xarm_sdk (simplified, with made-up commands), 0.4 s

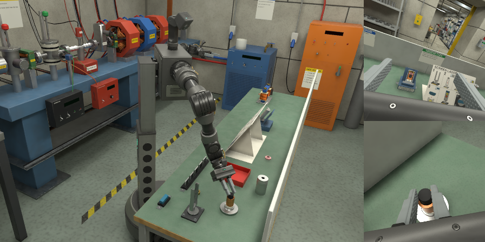R 215 -750 108, 23 -76 -61, -96 -28 0, 23. L 473 416 484, 72 -69 -7, -68 -72 14, 110. Base. Camera -287 -1776 1009, 21 88 -44, 98 -21 5
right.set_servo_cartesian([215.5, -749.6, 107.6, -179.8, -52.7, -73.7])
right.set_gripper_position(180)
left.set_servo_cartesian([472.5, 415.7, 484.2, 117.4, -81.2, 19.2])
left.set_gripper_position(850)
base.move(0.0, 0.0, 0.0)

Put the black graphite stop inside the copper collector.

right.set_servo_cartesian([216.3, -749.4, 98.4, -179.8, -52.7, -73.7])
right.set_gripper_position(112)
left.set_servo_cartesian([472.7, 415.8, 484.1, 117.3, -81.2, 19.2])
base.move(0.1, 0.0, 0.0)
